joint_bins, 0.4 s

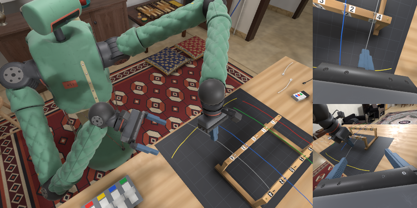R joints 53 5 -41 124 -150 80 24, 678 198 1036, 62 72 -31, 75 -66 0, 110. L joints -36 122 39 114 -84 67 55, 743 408 961, 33 6 -94, 16 -99 0, 0. Torso joints 458. Camera 960 50 1586, -58 29 -76, 46 89 -1

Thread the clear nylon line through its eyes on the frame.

128 128 128 128 128 128 128 255 126 131 128 123 130 127 125 0 128
